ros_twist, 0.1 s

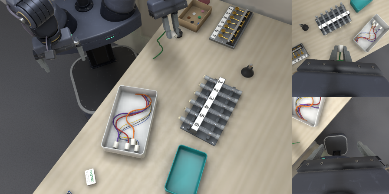R 427 -127 215, 0 0 -100, 0 -100 0, 110. L 476 234 245, 42 3 -90, 9 -100 0, 17. Camera 1018 -17 899, -47 12 -87, 35 94 -6

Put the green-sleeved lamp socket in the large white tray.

right_twist: {linear: {x: 0.000, y: 0.000, z: 0.000}, angular: {x: 0.00, y: 0.00, z: 0.00}}
right_gripper: {position: 0.110}
left_twist: {linear: {x: 0.095, y: -0.164, z: 0.154}, angular: {x: -0.01, y: 0.00, z: -0.61}}
left_gripper: {position: 0.000}
